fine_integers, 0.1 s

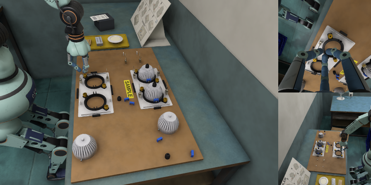R 304 -58 97, -1 0 -100, 100 -2 -1, 9, tips 0 -13 146, 10 7 146, -10 7 147. Base. Camera 378 -807 637, 19 70 -69, 98 -22 4
30355,-5840,9707,-22434,-21921,66,877,0,-1320,14614,1001,655,14635,-1002,660,14654,0,0,0

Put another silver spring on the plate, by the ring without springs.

35111,-3998,10507,-22411,-21912,94,3264,0,-2488,14611,2032,1286,14668,-2119,1292,14685,-10,0,0
